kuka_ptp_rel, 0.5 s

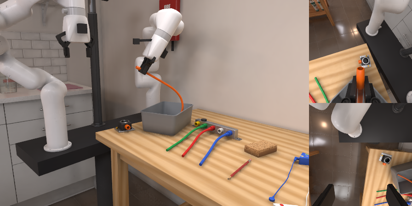R joints 55 -54 -13 119 -12 114 -138, 227 -280 362, 0 0 -100, 0 100 0, 89. L joints 33 -2 3 99 31 84 -83, 370 -40 301, -30 -41 -86, -89 44 9, 12. Camera 1137 -766 372, -68 70 -21, 72 70 0

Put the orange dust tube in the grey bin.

L: PTP_REL {A1 -1.59, A2 7.00, A3 -0.77, A4 6.53, A5 -3.65, A6 -2.39, A7 1.60}
L: GRIP(0.0)
